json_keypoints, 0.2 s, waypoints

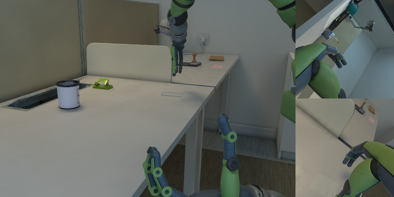R 253 -719 108, 3 6 -100, -61 -79 -7, 98, tips 15 -16 144, 23 97 144, 6 97 144. L 633 28 164, 34 -22 91, -92 12 37, 99, tips 15 16 143, 23 -98 144, 6 -97 144. Camera 842 362 340, -37 -88 -28, -92 39 0
{"right": {"points": [248.7, -726.2, 227.7, 288.3, -671.8, 112.2, 216.9, -765.2, 103.8], "thumb": [15.0, -15.9, 144.2], "index": [22.9, 97.0, 144.1], "middle": [6.1, 96.8, 144.0]}, "left": {"points": [591.6, 53.8, 53.8, 578.2, 35.0, 185.7, 687.5, 21.0, 141.3], "thumb": [15.1, 16.3, 142.9], "index": [23.1, -97.6, 143.8], "middle": [5.9, -97.5, 143.6]}}

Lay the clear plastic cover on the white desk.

{"right": {"points": [251.6, -733.3, 250.6, 292.0, -677.4, 135.2, 218.5, -773.4, 126.6], "thumb": [15.0, -18.3, 143.2], "index": [22.8, 97.4, 144.0], "middle": [6.0, 97.2, 144.0]}, "left": {"points": [591.6, 53.5, 53.8, 578.3, 34.8, 185.7, 687.6, 20.6, 141.2], "thumb": [15.0, 16.4, 142.9], "index": [23.1, -97.0, 143.7], "middle": [5.8, -97.1, 143.6]}}
